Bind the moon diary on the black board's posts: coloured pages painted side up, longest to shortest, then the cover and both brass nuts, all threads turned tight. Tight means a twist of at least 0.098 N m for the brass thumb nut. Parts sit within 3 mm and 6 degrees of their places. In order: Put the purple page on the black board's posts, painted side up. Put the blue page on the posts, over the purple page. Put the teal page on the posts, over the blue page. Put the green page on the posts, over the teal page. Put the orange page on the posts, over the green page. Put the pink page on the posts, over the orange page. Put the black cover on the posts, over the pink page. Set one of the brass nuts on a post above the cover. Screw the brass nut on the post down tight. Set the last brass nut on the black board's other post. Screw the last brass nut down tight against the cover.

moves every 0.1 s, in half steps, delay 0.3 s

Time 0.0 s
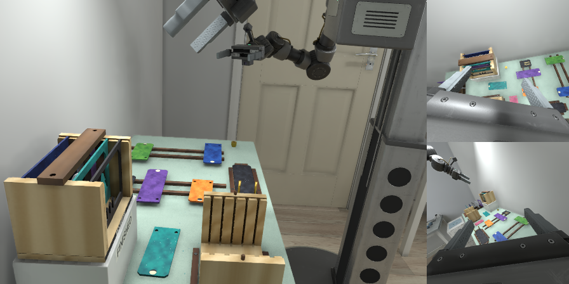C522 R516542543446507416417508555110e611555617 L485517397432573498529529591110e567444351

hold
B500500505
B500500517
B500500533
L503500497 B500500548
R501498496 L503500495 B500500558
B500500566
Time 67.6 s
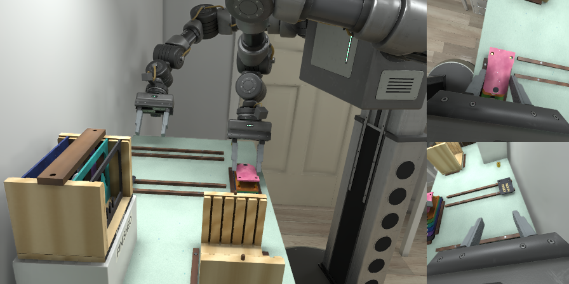C522 R457592480499564423400500501063e490517581 L525602449499590457400500503052e516494440

L502510500
L500510500
hold
hold
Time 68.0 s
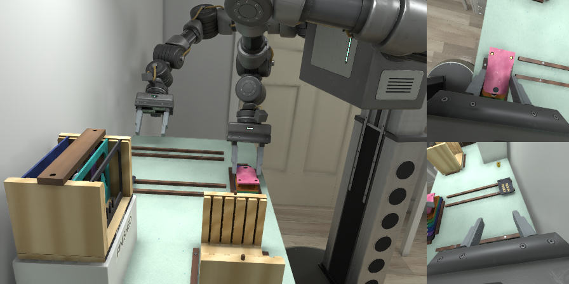C522 R457592481499564423400500501063e490517581 L525604449499590457400500503052e516496440

L500500500
hold
L500500500500500500512
hold
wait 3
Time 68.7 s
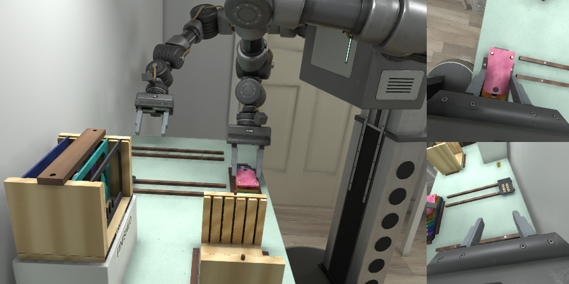C522 R457592480499564423400499501063e490517581 L525605449499590457400500503052e516497440

hold
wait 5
R495502481500500500525 L500480498
R492506457 L496458493500506500500
R488512425498498500500 L483448465499526502500e508440475
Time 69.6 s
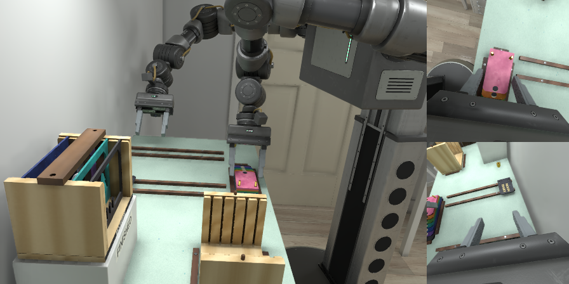C522 R457592480499564423400500501063e490517581 L525605449499590457400500503064e516497440

R483514403 L468448436498546500500e511436452
R481516389498500499500 L455456418500558500500e515442424
R479518388496500501500 L450464411500564500500
R480524394 L444460413498564500500
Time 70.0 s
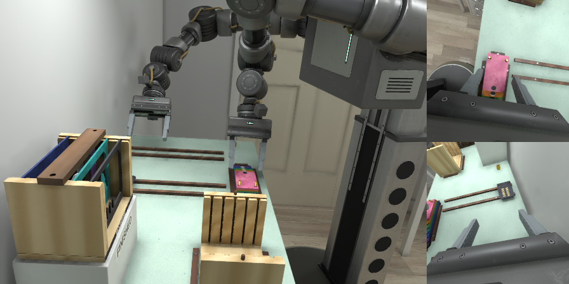C522 R455594469500563422400500500088e489521567 L522597444492590457401499516064e518487434

R481526404496500501500 L438452416496560501500e534466368
R487528431 L438448414493558506500e547478353
R494528460 L441448411492560508500e562486347
R496518484 L448450414491560513500e580506337
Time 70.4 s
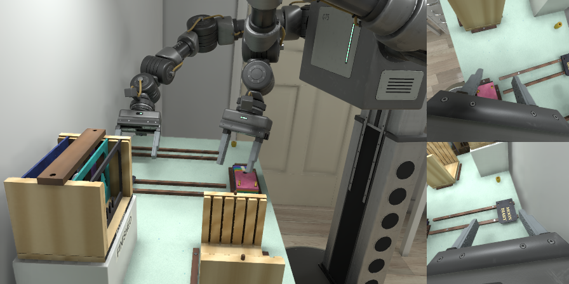C522 R451598447500561421400500499088e491529543 L511588426474590464418500557064e523477411

L456454422489556515500e591522340
L468466438491544513500e586534370
R500500502 L479476458494530510500e568538407
L489488480497516505500
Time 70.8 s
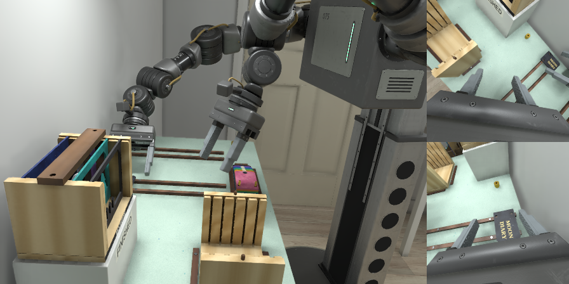C522 R449602439500561421400500500088e494533535 L499577408455585474449499586064e539478377

hold
hold
hold
hold
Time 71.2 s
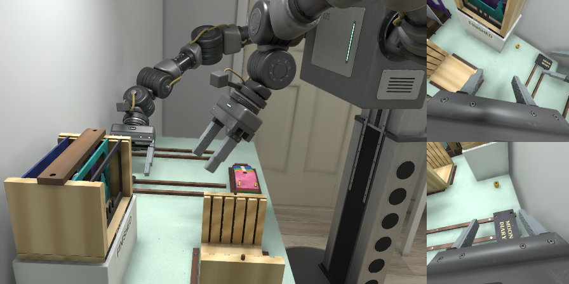C522 R449602439500561421400499500088e494533535 L495573400446582480466500594064e549483365

hold
R500514500
R500528502
R502532501
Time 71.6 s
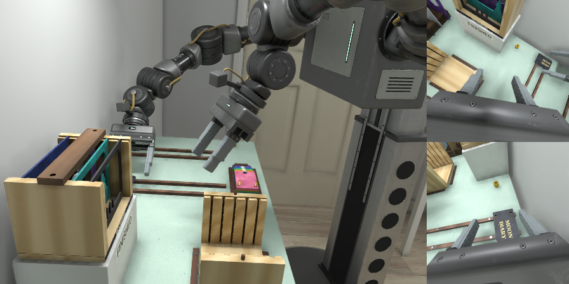C522 R449602439500561421400500500088e494533535 L495573400446582480466500594064e549483365

R500524500
R502514500
R500506500
hold
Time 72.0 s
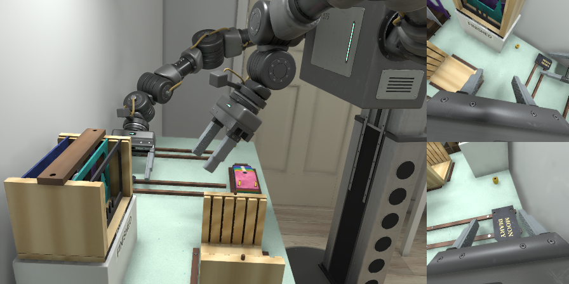C522 R449608439500561421400500500088e496537533 L495573400446582480466500594064e549483365

R500500500500500500462
hold
R500498500
hold
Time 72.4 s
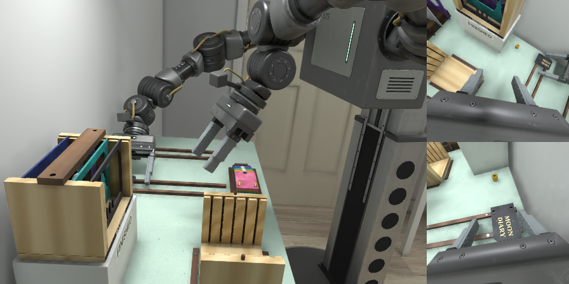C522 R449609439500561421400500500088e496538532 L495573400446582480466500594064e549483365

hold
hold
hold
R500500500500500500496
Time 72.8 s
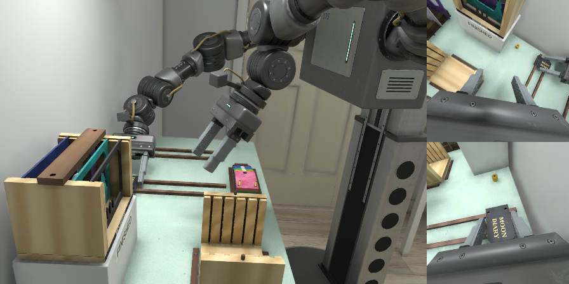C522 R449609439500561421400500500053e496538532 L495573400446582480466500594064e549483365

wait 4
R513482503
R531464507
R561456514
R593462520
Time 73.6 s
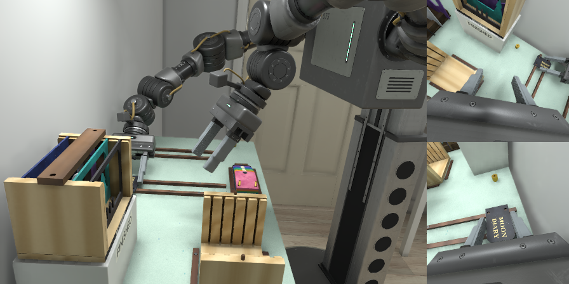C522 R450608439500561421400500500053e495537534 L495573400446582480466500594064e549483365

R614468528
R624474529e488472571
R629482530
R631492530501500498500
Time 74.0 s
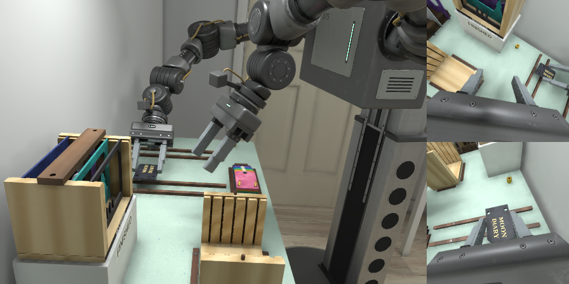C522 R468600443499561421400499500053e490529551 L495573400446582480466500594064e549483365

R631498524
R631500513
R631502507e504520491
R626504502e505522476
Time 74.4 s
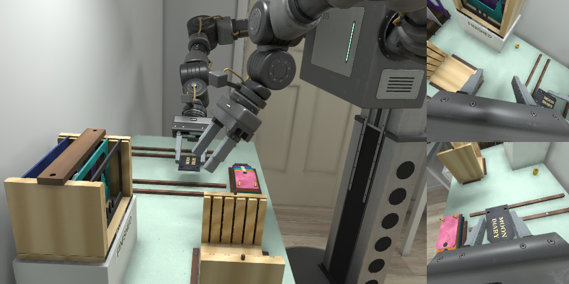C522 R495597450499561421400500501053e489527561 L495573400446582480466500594064e549483365

R598506499
R565508498
R535506500
R516502500
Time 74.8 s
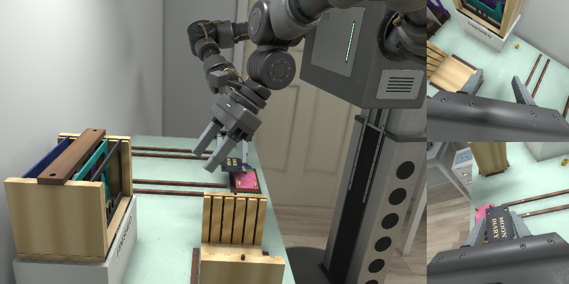C522 R520598451499561421400500501053e490532558 L495573400446582480466500594064e549483365

hold
R502500500
hold
hold
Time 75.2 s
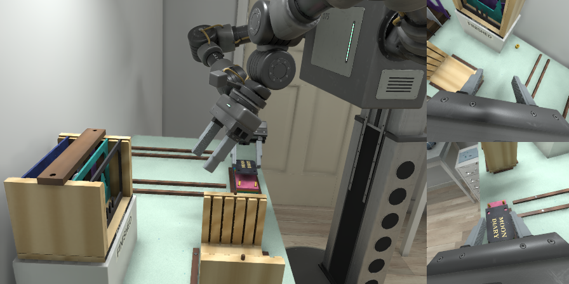C522 R525599451500561421400500500053e491534557 L495573400446582480466500594064e549483365

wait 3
R499502488
R500502473
R500502465
R500502465499500502500
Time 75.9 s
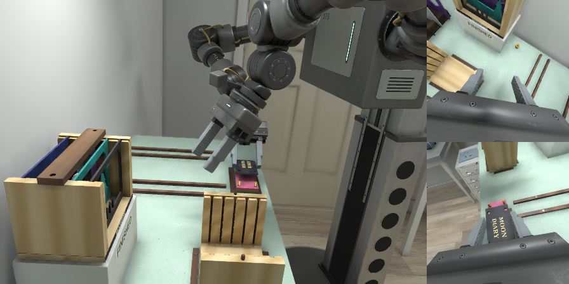C522 R524599450500561421400500500053e491534556 L495573400446582480466500594064e549483365

R500502475
R501500487
R499504496
R500508500
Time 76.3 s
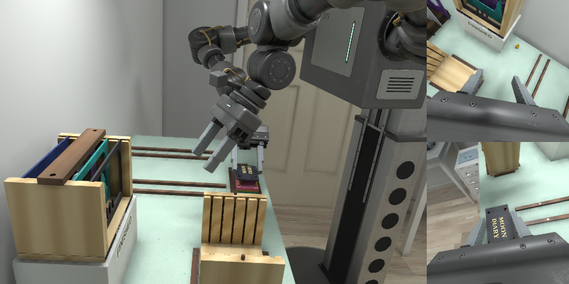C522 R524599443499561421400499500053e492535550 L495573400446582480466500594064e549483365

R500510502
R500510500
R500514500
R500514502
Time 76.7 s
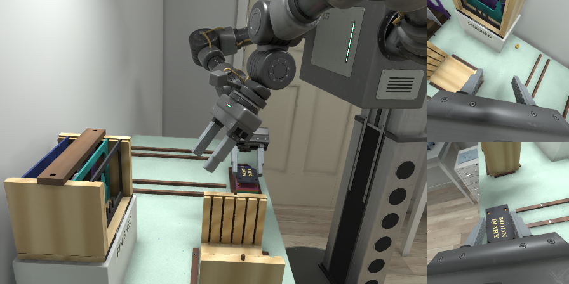C522 R525601443499561421400499500053e492537550 L495573400446582480466500594064e549483365

R500510502
hold
hold
hold
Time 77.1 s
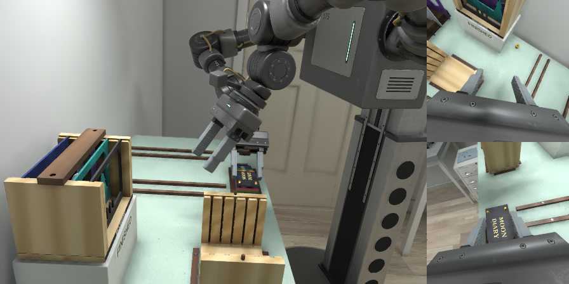C522 R524603443499561421400499500053e493539550 L495573400446582480466500594064e549483365

R500500500500500500510
hold
hold
hold
R499488504 L490504500500498502500
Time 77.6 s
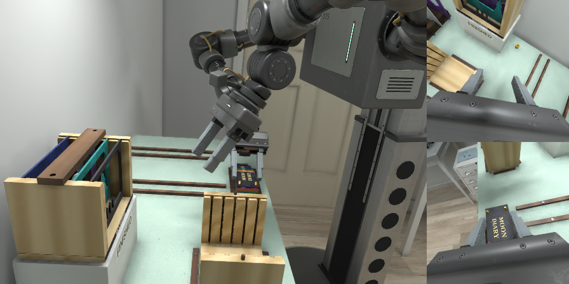C522 R524603443499561421400499500063e493539550 L495573400446582480466500594064e549483365

R497468513500502500500 L472514503500496502500
R489456540502506500500 L446528505499494504500
R480456579502510500500e486452567 L417540508498492507500
R471462608504514499500 L400550510496490509470
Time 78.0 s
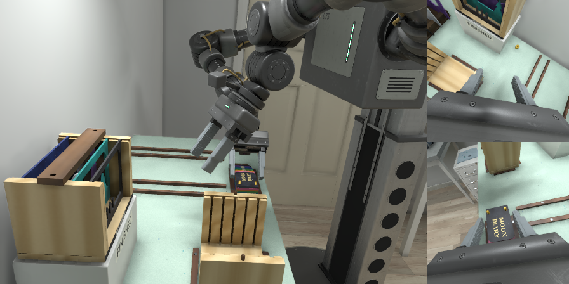C522 R524601444499561421400499501063e492537551 L493574400446581480465500594064e547484366

R468470621504516499500 L393552510495490512500
R468476623504516499500 L393554508495490512500e444554559
R469476625504516499500 L393554508495488512500
R470476623504516499500e531466635 L397556507495490512500
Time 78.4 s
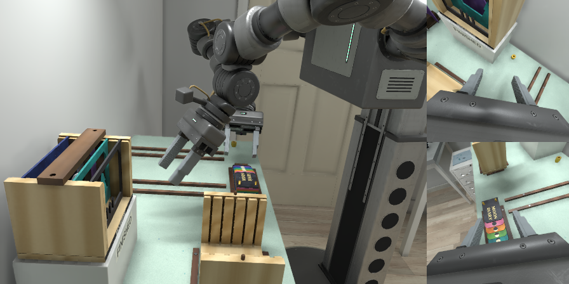C522 R519592464492563423401499510063e490528570 L473584402443578474459500591061e536494374

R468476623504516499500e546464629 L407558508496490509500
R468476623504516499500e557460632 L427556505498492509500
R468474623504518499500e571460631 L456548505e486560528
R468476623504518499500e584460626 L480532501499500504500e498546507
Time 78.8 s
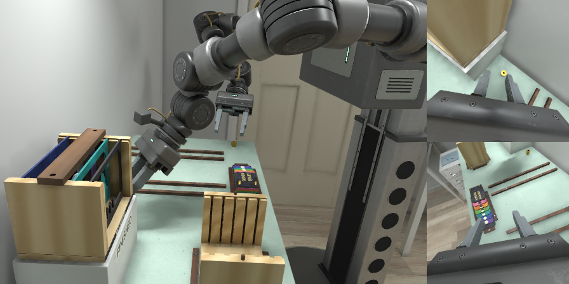C522 R512587490483565426402499522063e496521598 L452596403440573466452500588034e526507388

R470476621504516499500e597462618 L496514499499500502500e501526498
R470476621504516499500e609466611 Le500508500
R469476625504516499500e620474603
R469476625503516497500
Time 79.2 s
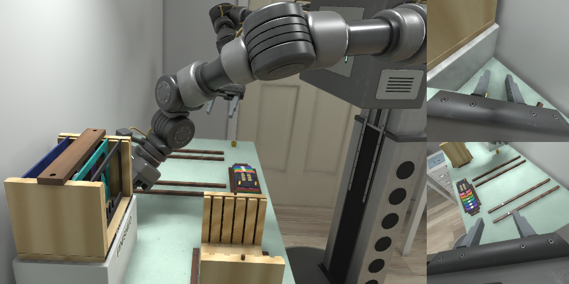C522 R505582516474567430406499534063e514513625 L446604404439571465450500587034e524516392

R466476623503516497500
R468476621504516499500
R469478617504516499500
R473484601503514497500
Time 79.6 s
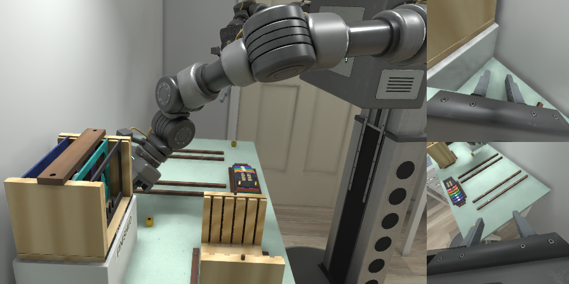C522 R498577542467568435411500545063e540510644 L446604404439571465450500587034e524516392

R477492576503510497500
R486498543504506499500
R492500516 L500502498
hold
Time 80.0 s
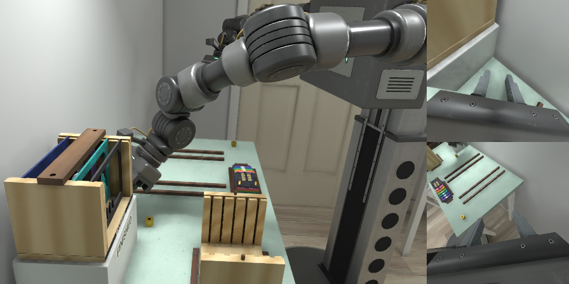C522 R493573564462570439415500553063e559513652 L446604404438570465450500587034e524516392

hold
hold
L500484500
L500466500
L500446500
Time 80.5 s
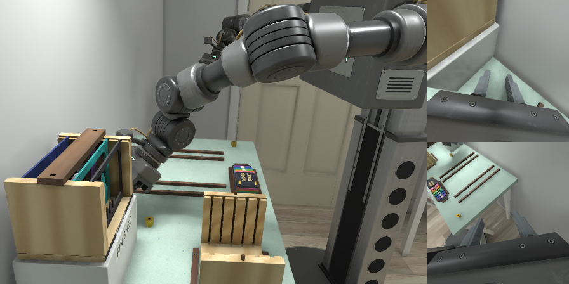C522 R492573566461571441416500554063e560513652 L446604403439571465450500587034e524516392

L500438500
L500444500
L500460500
L500480500
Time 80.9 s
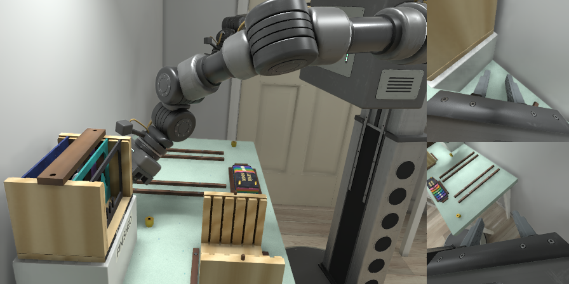C522 R492573566461571441416500554063e560513652 L446596403438571465450500587034e525510390

hold
hold
L500484500
L500466500
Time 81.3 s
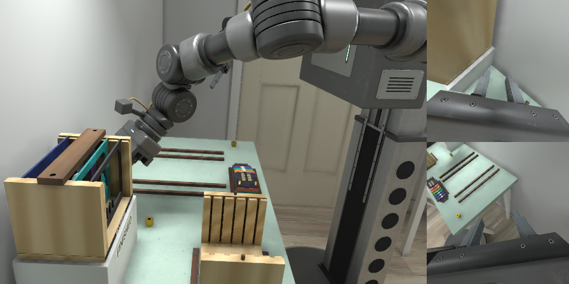C522 R492573566461571441416500554063e560513652 L446589404439571465450500587034e525506389

L500446500
L500440500e506456499
L500446500
L500462500
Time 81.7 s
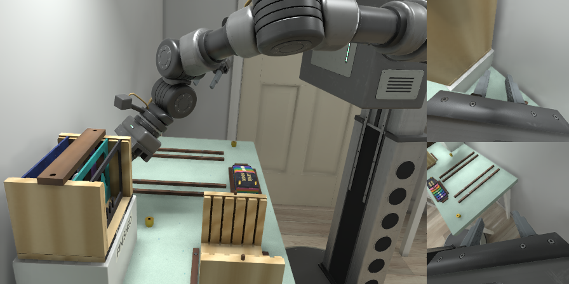C522 R492573566461571441416500554063e560513652 L446584403439571465450500587034e526503388

L500480500
hold
hold
hold
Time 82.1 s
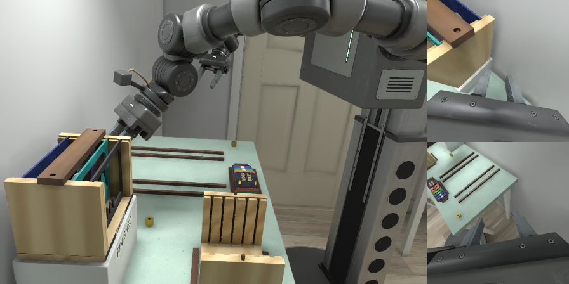C522 R492573566461571441416500554063e560513652 L446574403438570465450500587034e527496388

L514520499
L532544496
L554570493
L568588492
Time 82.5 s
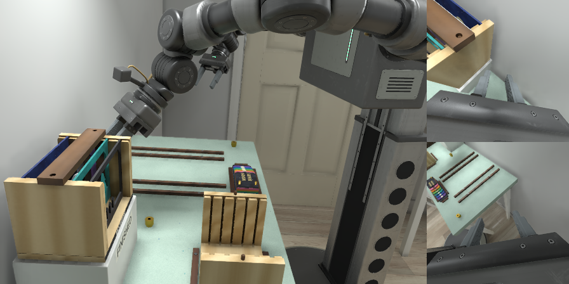C522 R492573566461571441416500554063e560513652 L447575404439571465450500587034e527497388

L572596493
L570594491e509552479
L556574495
L538550497
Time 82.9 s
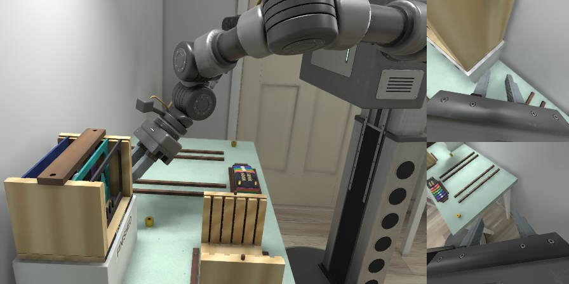C522 R492573566461571441416500554063e560513652 L460592402438571465450500587034e529507382

L518524498
hold
L500500500
hold
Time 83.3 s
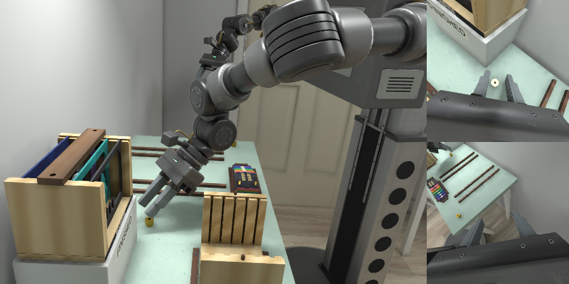C522 R492573566461571441416499554063e560513652 L468604401438570465450500587034e530514380

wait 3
L500514500
L500528500
L502532500
L500524500
